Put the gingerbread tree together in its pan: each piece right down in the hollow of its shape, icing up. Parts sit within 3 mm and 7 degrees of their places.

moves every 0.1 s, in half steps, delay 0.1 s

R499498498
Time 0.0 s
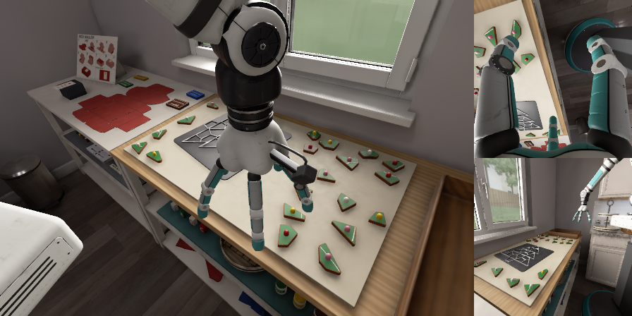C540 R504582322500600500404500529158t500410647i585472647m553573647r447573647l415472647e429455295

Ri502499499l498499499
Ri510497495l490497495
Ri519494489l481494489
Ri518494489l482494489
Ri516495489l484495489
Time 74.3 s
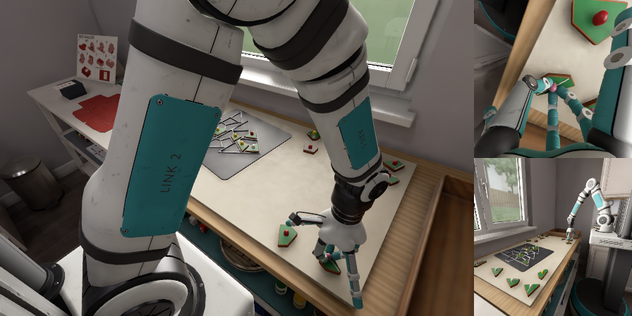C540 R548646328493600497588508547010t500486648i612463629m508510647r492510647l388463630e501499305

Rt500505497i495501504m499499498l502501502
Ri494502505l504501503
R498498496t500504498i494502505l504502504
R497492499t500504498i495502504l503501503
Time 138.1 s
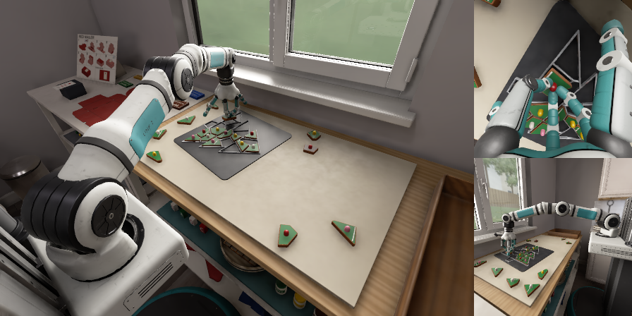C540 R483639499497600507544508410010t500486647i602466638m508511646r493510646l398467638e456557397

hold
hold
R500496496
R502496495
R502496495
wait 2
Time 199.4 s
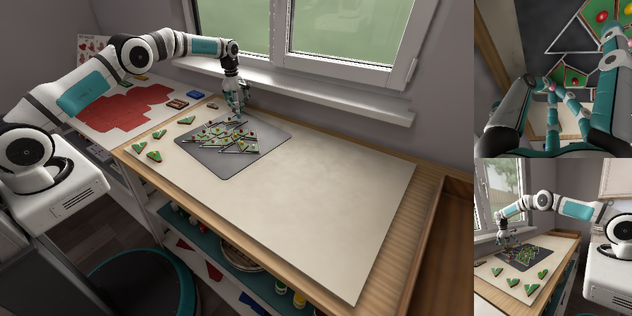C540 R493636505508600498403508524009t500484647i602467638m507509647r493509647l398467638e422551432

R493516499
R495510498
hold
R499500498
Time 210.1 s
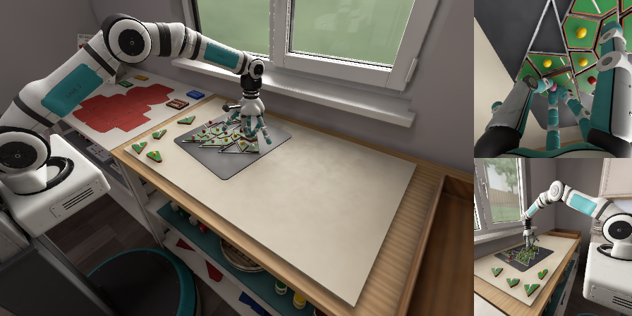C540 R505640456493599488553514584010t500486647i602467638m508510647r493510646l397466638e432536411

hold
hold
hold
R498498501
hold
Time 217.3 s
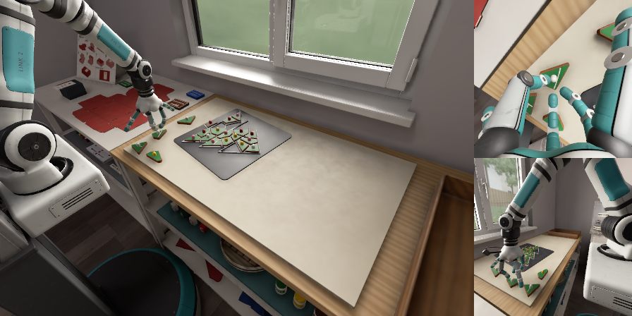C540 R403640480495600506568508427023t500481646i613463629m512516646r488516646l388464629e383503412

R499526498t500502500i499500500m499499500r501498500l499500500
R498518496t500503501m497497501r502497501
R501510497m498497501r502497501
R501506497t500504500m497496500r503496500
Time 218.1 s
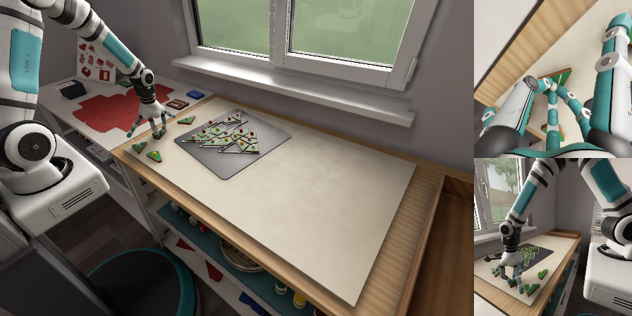C540 R403646480495600506568508427010t500486648i608465633m507511647r492510647l387464629e384505415

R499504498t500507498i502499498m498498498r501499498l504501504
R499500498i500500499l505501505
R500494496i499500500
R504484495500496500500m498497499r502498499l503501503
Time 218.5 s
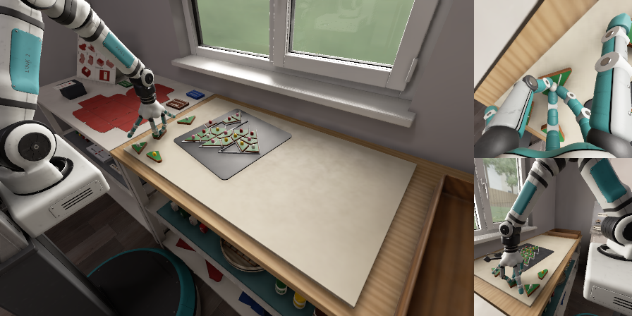C540 R403646481495600506568508427010t500487647i607465635m507511647r492510647l390464632e384505415

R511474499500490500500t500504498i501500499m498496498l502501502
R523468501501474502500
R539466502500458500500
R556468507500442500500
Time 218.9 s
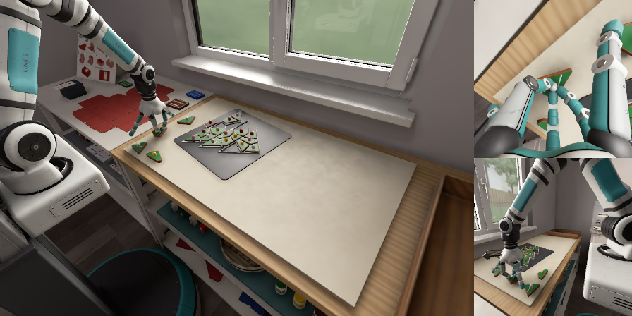C540 R407640481493600505578508438010t500487647i603467638m507511647r492511647l393465634e385504412

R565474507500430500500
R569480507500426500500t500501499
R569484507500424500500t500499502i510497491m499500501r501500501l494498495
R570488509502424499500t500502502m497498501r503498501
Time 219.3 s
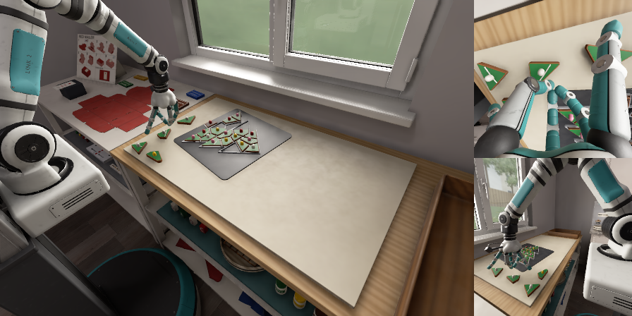C540 R419636482492600502597508478004t500491645i603467638m507508646r493508646l393465634e390505413

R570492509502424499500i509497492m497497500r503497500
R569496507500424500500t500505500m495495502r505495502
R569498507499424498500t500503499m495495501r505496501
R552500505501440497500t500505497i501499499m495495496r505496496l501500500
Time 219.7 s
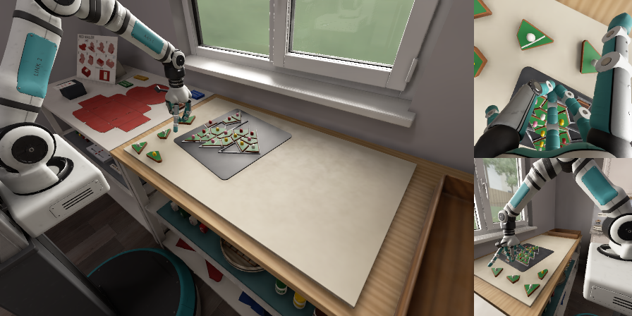C540 R434634485492600497593509535001t500493647i609465633m507507649r493507649l389464631e397510417

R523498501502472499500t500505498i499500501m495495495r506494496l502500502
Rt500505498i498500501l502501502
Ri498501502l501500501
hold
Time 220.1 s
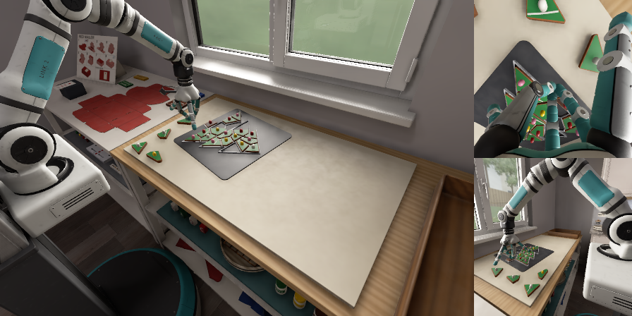C540 R441634486493600496580508559000t500495647i608465633m507506649r494506650l392465633e400513418

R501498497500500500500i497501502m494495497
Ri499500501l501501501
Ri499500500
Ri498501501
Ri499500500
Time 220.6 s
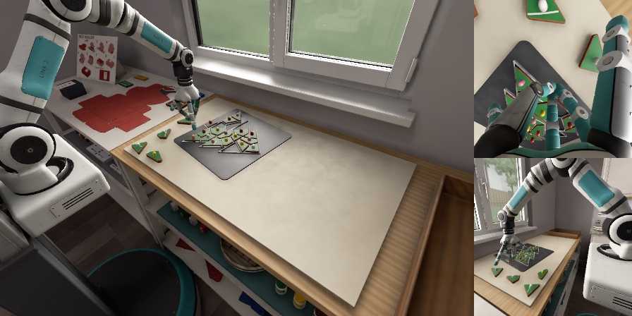C540 R441634486493600496580508559000t500495647i606465635m506506650r494506650l393465635e400513418

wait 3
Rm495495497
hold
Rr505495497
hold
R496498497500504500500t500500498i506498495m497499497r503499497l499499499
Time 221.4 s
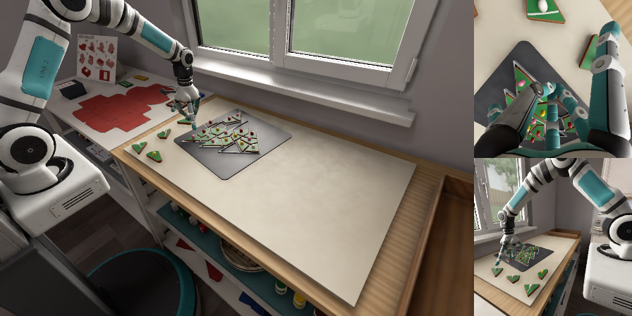C540 R441634486493600496581508559000t500495647i601467639m507506650r494505650l393466635e400513418

R492498497500508500500t500492499m503507499r498505497l496498497
R477498494500522500500t500484501i512496490m508513500r494511499l495498496
R462498493500538500500t500487501m506510498r494511498
R447498489500554500500i509498492m504506498l497499497
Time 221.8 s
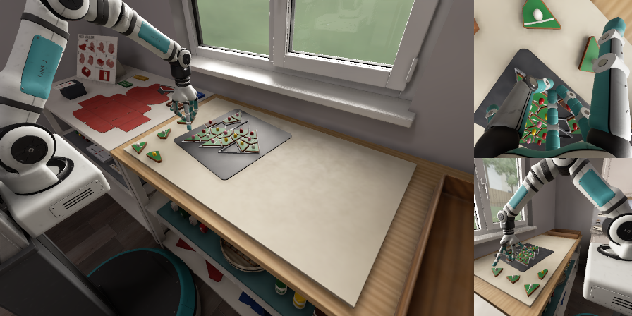C540 R436634485493600497589508544019t500482647i609464633m511514648r490513648l390464631e397511417

R435498488500564500500i504499496m500502499r498504499
R430498487501568502500m500501500
R430498487501570502500i503499497l499500499
R430498487500572500500
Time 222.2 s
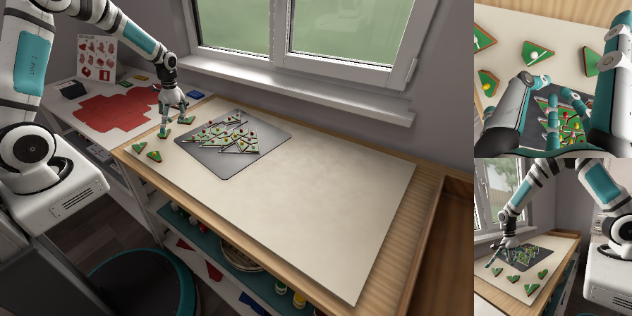C540 R423634483492600500600508502024t500480647i610464632m512516647r488516647l388463630e392507414

R433498488500570500500
R438500489500562500500
R445504490501554502500
R458506493501542502500
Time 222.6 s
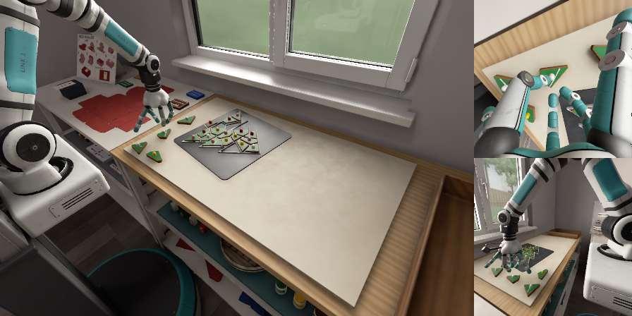C540 R409635481493600504589508454024t500480647i612464630m512516647r488517647l387463629e385503410

R471506492500530500500
R483506493500518500500
R492504497500508500500
hold
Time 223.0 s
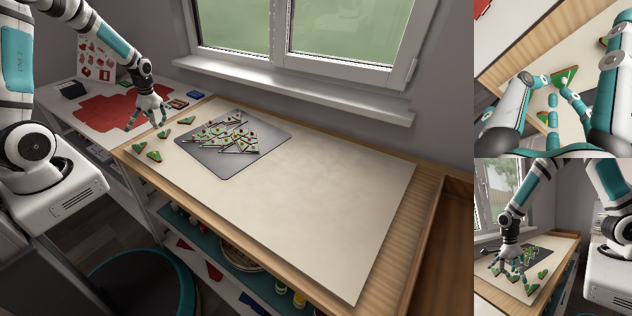C540 R403636480494600505577508437024t500480647i612464630m512516647r488517647l387463629e382501410

hold
R501498497501500502500
hold
hold
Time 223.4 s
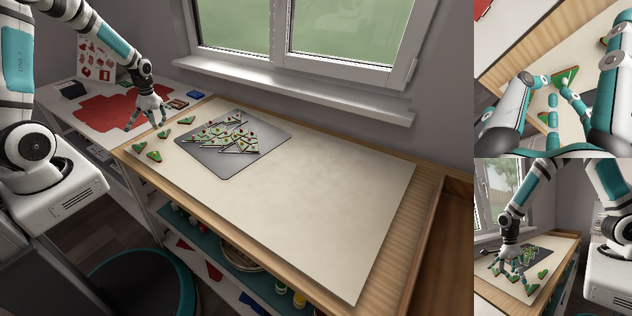C540 R403637481494600505577508437024t500480647i612464630m512516647r488517647l387463629e382502410

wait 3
R503500496
R507502496
R517506498
R523508497
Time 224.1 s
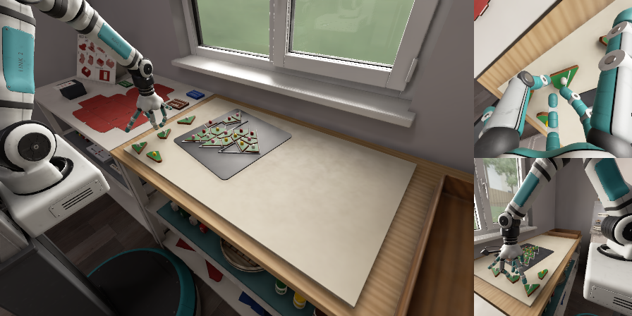C540 R404637480494600505577508437024t500480647i612464630m512516647r488517647l387463629e383502410

R523508497
R521506498
R514504497
R505504497t500502500i501500499m498498500r501498500
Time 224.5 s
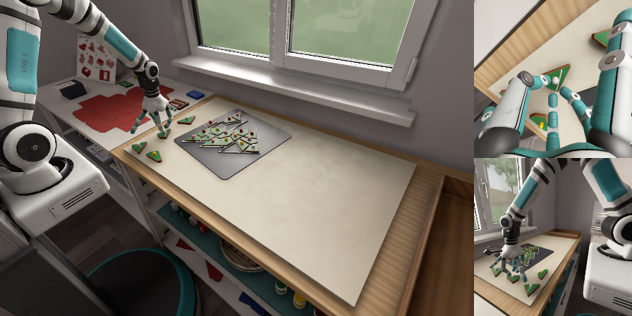C540 R409639480493600505577508437024t500480647i612464630m512516647r488517647l387463629e385503412

R501508497t500502499m498498499r501498499
R501514497t500504498i499500501m497497498r502497498l504501503
R501520497t500501500i501499498m499499500r501500500l500499500
R501524497t500503499i500500499m498498499r502498499l501500501
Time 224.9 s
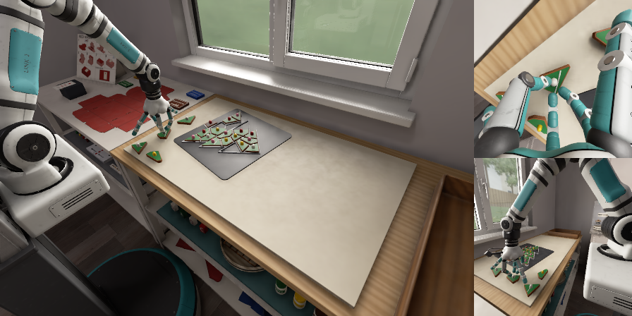C540 R409642480494600505577508437018t500483646i611464631m510514646r489514646l389464631e386504413

R501520497t500499501i502499498m500500501r500501501l498500499
R501512497t500503501m498497501r502498501
Rt500503501i504499496m498497501r502497501l499500499
R498502496t500505500m498496500r502496500
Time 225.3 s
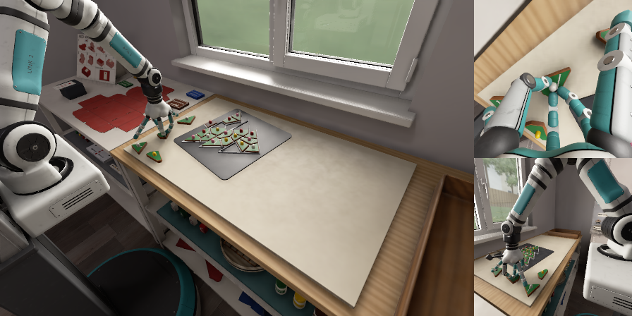C540 R409646480494600505577508437015t500484647i611464631m508512647r491514646l387464629e387506415

R499504498t500501500m497495500r503496500
Rt500500499m500499500r503496500
Rr502498500
Rt500506497i503499498m498498498r502499498l502500502
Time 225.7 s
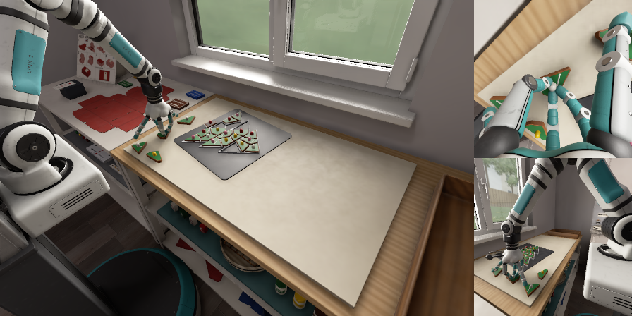C540 R410646480494600505577508437010t500484647i609465633m507509647r493510647l387464629e387506416

R498500496500500500500i501500499l506502505
R500494496i499500501r500500499
R503484496500496500500i496501503r501499499l505502504
R511474499500490500500i495501504m498496498l505502504
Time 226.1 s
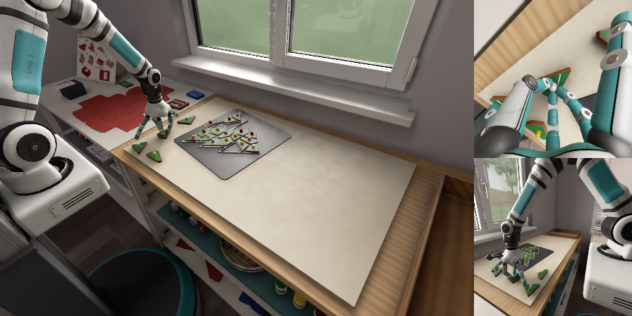C540 R410645480494600505578508438010t500486647i609465633m507511647r492511647l393465634e387506415

R526468502500474500500
R540466504500456500500t500504499i497501503r502497499l504501503
R556470507500438500500
R565474509500426500500
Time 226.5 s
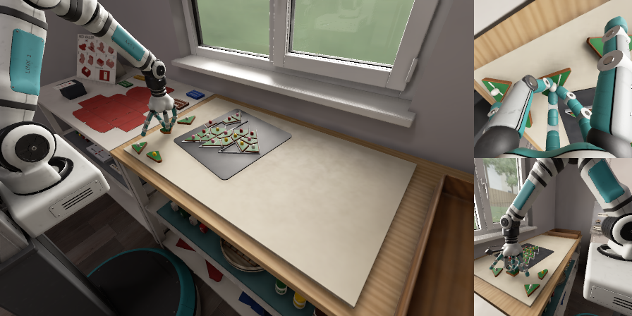C540 R418638482493600503593508465010t500486647i605466636m507510647r492510647l397467637e390505413

R570478509500422500500t500504498i501500499r502498498
R570482509500420500500
R570488509500420500500
R571494511500420500500i499500501
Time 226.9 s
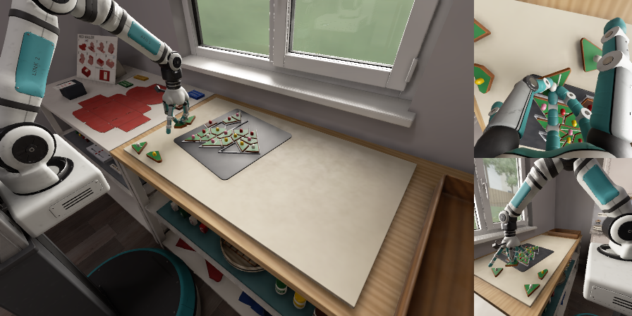C540 R431635484492600499598508517010t500486647i605466636m507510647r492510646l398467638e394508415

R571496511502420499500
R570496509502420499500
R569498507499420498500i502500499
R570498509499422498500
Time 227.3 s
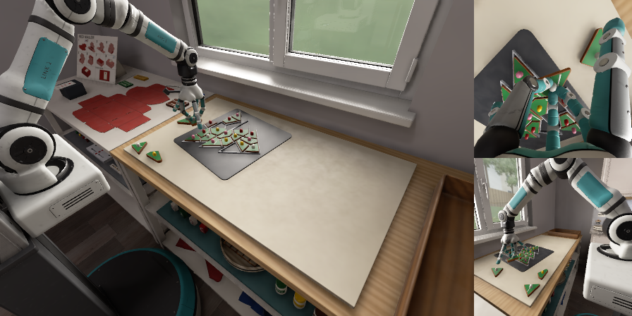C540 R447634486494600495571508570010t500486647i604466637m507510647r492511646l398467638e402514419

R570498509500422500500
R567500508502424499500
R560504507502430499500
R552506505500438500500
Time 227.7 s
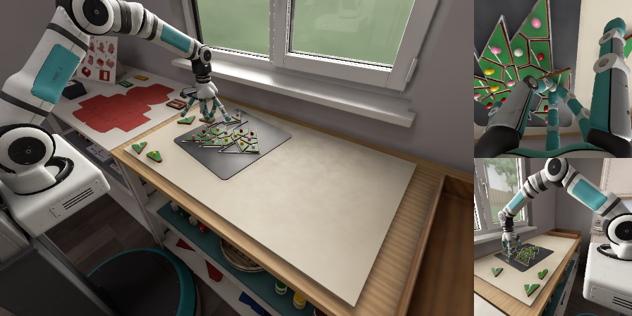C540 R464635489498600492515508599010t500486647i605466636m507510647r492511646l398467638e410523423

R540514504500454500500
R529518503502468499500
R516516501501482497500
R508510498501492497500
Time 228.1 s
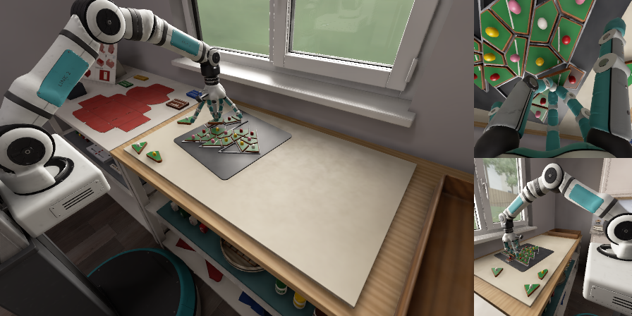C540 R470638490500600492489508599010t500486647i605466636m507510647r492511646l398467638e413527424

hold
hold
R499498498500500500500
hold
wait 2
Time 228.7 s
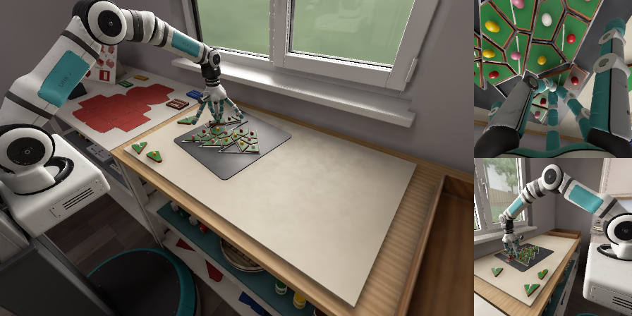C540 R471639490501600492487508599010t500486647i605466636m507510647r492511646l398467638e413528425

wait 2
R499504498498496501500
R499510498496494502500
R499514498
R499512498
R499510498
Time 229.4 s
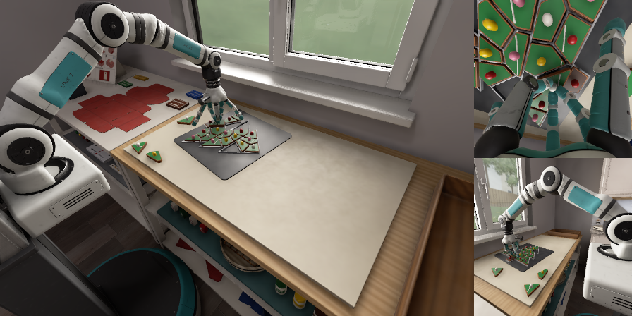C540 R471642490501600490484510598010t500486647i605466636m507510647r492511646l398467638e414530426

R501508497
R501506497
R501506497
R499504498
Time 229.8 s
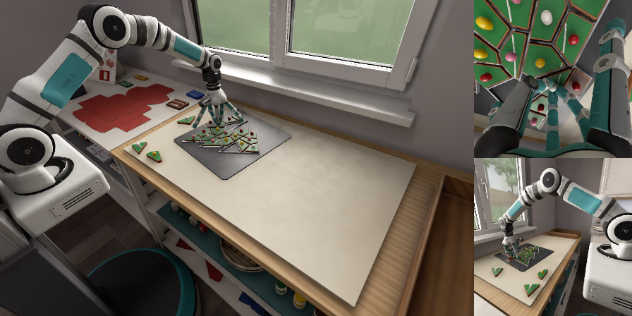C540 R471644490501600491484509598010t500486647i605466636m507510647r492511646l398467638e414531426

R499502498r502499499
hold
R501502497
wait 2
Rt500502499i501500499m499498499r501500500
R499500498t500500501i501500500m500500501r501500500
Rt500499500m500501500r500501500
Ri501500499m501501500r499501500
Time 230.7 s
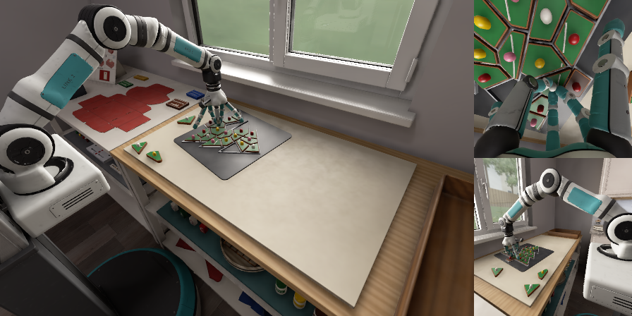C540 R471644490501600491484509598011t500485648i604467637m507510647r492511647l398467638e414532427

Rt500499499m501502500
R501498497t500499499i499500501r499502500
R501496497t500495499m504506500r496505500l499500500
R501492497t500494499i504498497m506508500r495507500l495498496
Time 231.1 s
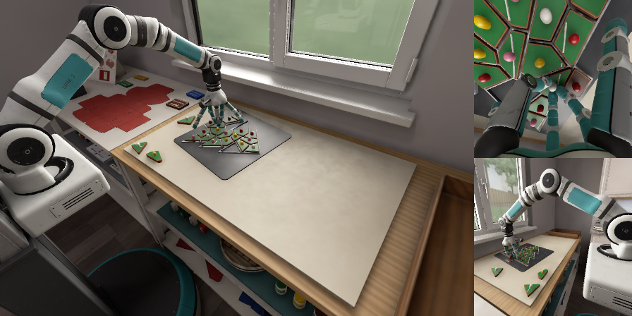C540 R471644490501600491484509598013t500484647i605466636m508511646r491512646l398467638e414532427

R498484496t500496500i506498495m505506500r497504500l493498494
R498478496t500499500i505498496m502502500l496499496
R494476497500498500500i504499496l495498496
R485474492500496500500t500501500i504499496
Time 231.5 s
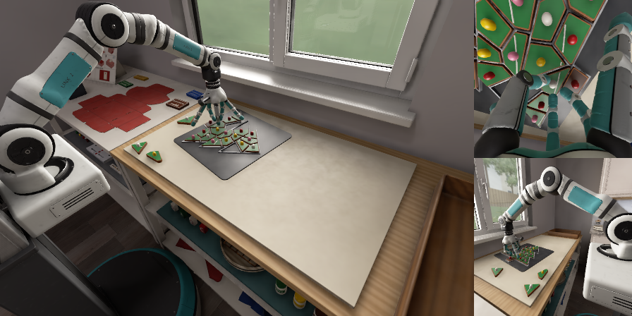C540 R470641490501600491484509598026t500479647i609465633m512517646r488517646l395466636e414530426

R462476484500492500500i503499497
R437478474500488500500l496499497
R413482466502482499500l496499496
R397486459502480499500l496499496
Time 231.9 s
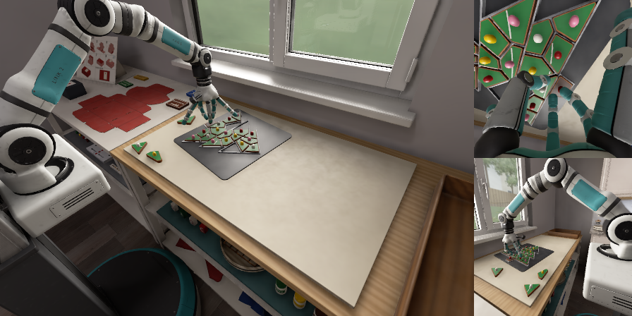C540 R460637486502600491477509597025t500480647i612464630m512517646r488517646l391464632e408522423

R389490456500478500500
R389494456499478503500
R390496458499478503500
R390498458501478502500
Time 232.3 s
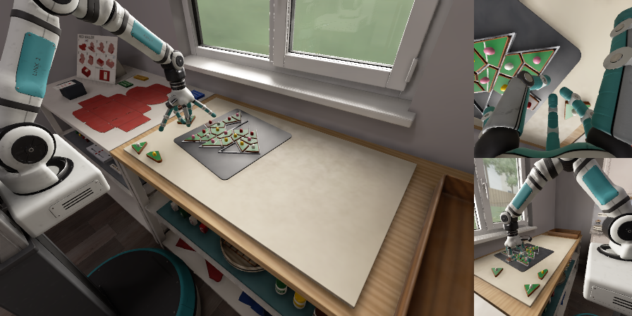C540 R433635476504600492459509591025t500480647i612464630m512517646r488517646l387463629e392506413

R389498456501478502500
R389498456501478502500
R390498458501478502500
R395500458500478500500
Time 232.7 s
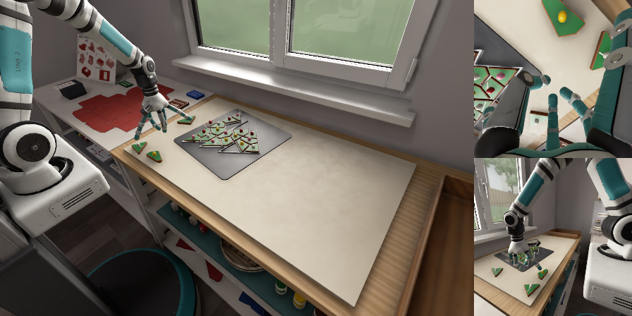C540 R411635468505600494446508584025t500480647i612464630m512517646r488517646l387463629e383500407

R405504461498480501500
R417506466499482503500
R437508474501488502500
R457508482501492502500
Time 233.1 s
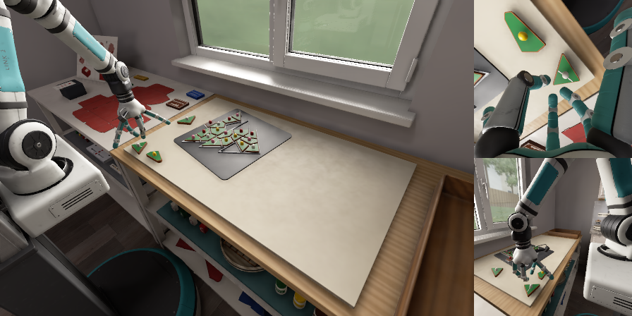C540 R391636460506600494434508575025t500480647i612464630m512517646r488517646l387463629e375496401

R477508490
R490506494499498503500
R495502496
hold
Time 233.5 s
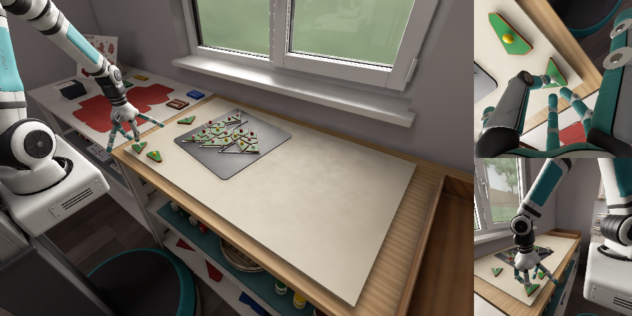C540 R387638459505600494432508573025t500480647i612464630m512517646r488517646l387463629e372496400

hold
R502498499
hold
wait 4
R501514497t500503500m498498501r501498501
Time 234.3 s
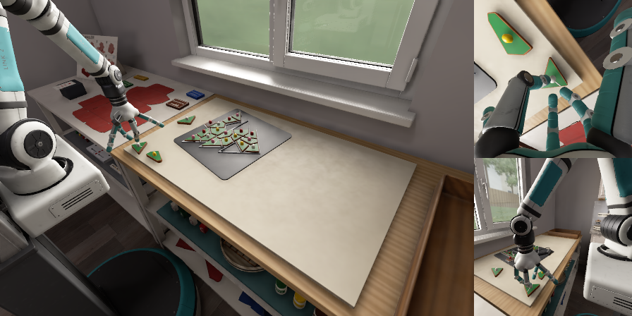C540 R387638459505600494432508573025t500480647i612464630m512517646r488517646l387463629e373496400

R504528498t500502499m499499500r500499500l501500501
R504530498t500504498i496501503m498498499r502498499l504501504
R502526499502500499500t500503500i501500499m499498500r502498500l500500501
R499518498t500503501m498497501r503497501
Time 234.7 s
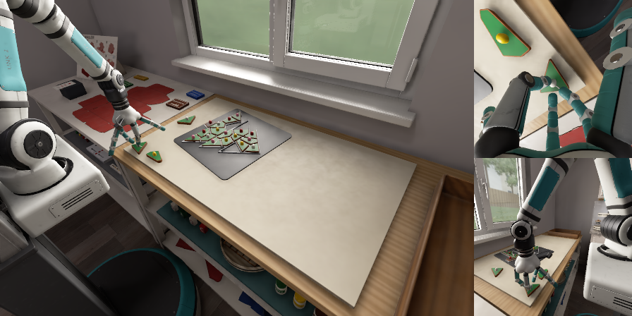C540 R387643459505600494432508573021t500482646i611464630m511515646r489515646l388463630e373497404

R500512496t500503501m498497501
R501506497t500505500i501499499m497496500r503496500l499500499
Rt500500499m497496500r503495500
Rt500499500m497496500r503496500
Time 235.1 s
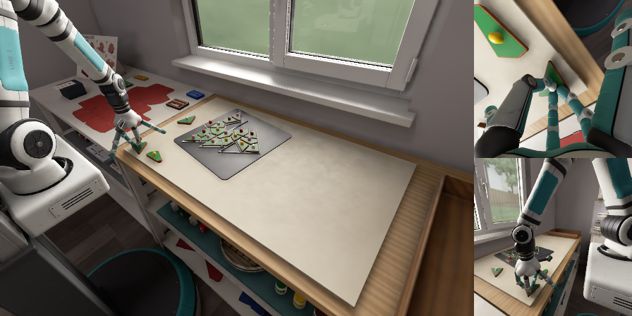C540 R387646459505600495432507573011t500486647i613463629m508511647r492511647l389464631e374498406

Rt500503499m499499500r500499500
Rt500507498i497501503m498499498r501499498l500500499
Ri495502505l502500501
R501500497t500505497i494502505l502501502
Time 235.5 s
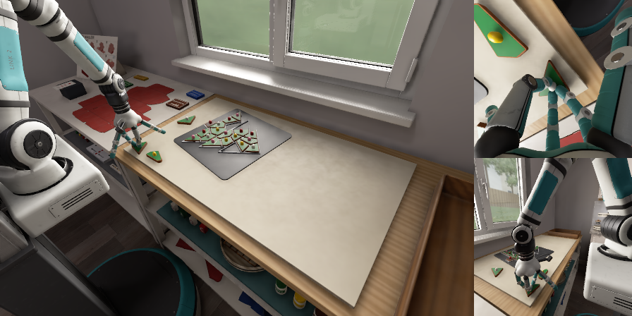C540 R387646459505600495432507573010t500486647i612464630m507510647r493510647l391465632e374499406

R501494497i494502505m499498499r501498499l501500501
R507484496500502500500t500504498
R518476495500508500500i495502503
R546470492500520500500
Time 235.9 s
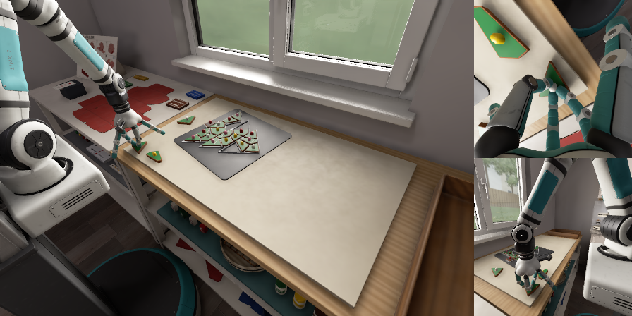C540 R388644459505600495433507574010t500487647i605466635m508511647r492511647l393465635e374497404

R576466490500532500500
R605468486500546500500
R623474481500554500500
R629480480499558498500
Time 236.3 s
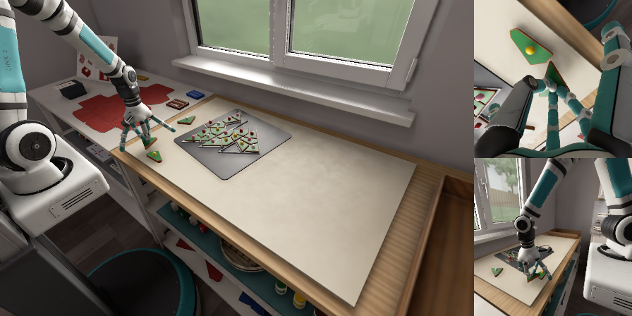C540 R403638457503600494452507587010t500487647i602467637m508511647r492511647l393465635e379496400

R632484481499558498500
R633488483499558498500
R634492480499560498500
R634496480499560498500i500500501m498496498r502496498
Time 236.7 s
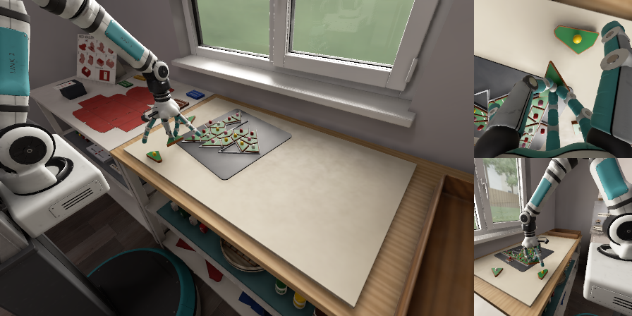C540 R432635453500600492494508600010t500487647i602467637m508511647r492511647l393465635e390499400

R632498481499558498500
R630500482499558498500
R628500481501556497500
R615504483502550499500
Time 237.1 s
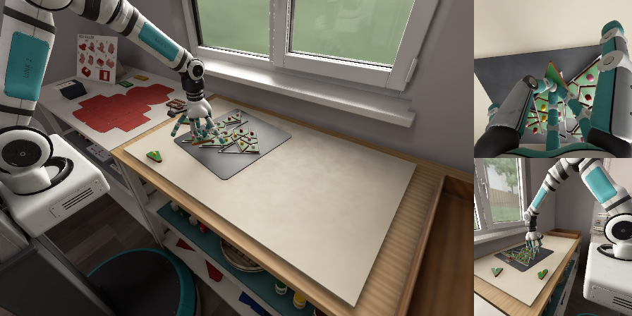C540 R464634449496600493543508590010t500486647i602467638m507511647r492511647l393465635e409508402

R600508484500544500500
R575514488499534498500
R552518491501524497500
R529516494501514497500
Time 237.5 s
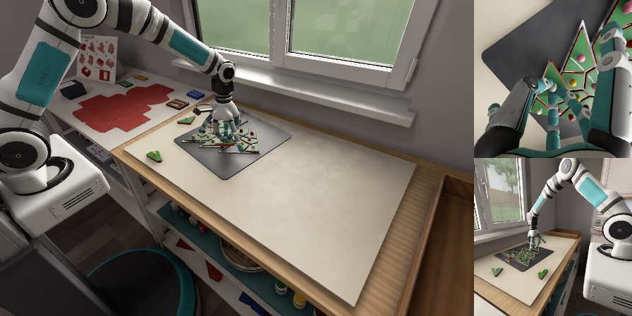C540 R483636446494600494566508574010t500486647i602467638m507510647r492511647l393465635e418515403

R512512498
hold
hold
hold
